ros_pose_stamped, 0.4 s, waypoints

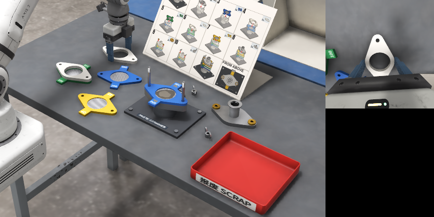R 650 12 15, 0 0 -100, 100 -6 0, 83. Base. Camera -645 -1010 978, 68 44 -59, 56 -83 2
pose: {position: {x: 0.6500, y: 0.0122, z: 0.0146}, orientation: {x: -0.728, y: -0.686, z: 0.000, w: 0.000}}
gripper: {position: 0.0826}
base: {forward: 0.0000, left: 0.0000, turn_left: 0.000}

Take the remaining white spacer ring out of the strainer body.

pose: {position: {x: 0.6501, y: 0.0122, z: 0.0133}, orientation: {x: -0.728, y: -0.686, z: 0.000, w: 0.000}}
gripper: {position: 0.0966}
base: {forward: 0.0001, left: 0.0000, turn_left: 0.000}
